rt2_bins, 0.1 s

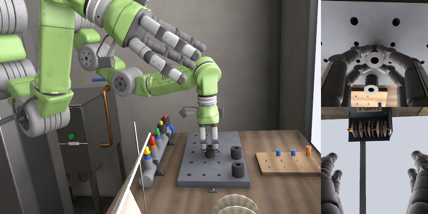R 568 -363 367, 82 0 -57, 0 100 0, 126, tips 18 -74 147, 18 74 147, -18 74 147, -18 -74 147. L 572 26 34, 0 0 -100, -1 100 0, 6, tips 19 11 145, 18 -11 145, -18 -11 145, -18 11 145. Base. Camera 613 -794 409, -22 94 -26, 97 20 -10

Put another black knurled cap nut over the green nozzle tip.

0 128 128 128 128 128 128 0 128 128 128 128 128 128 128 128 128 128 128 128 128 128 135 128 128 132 255 128 128 128 128 128 128 128 128 128 128 128 128 128 128 128
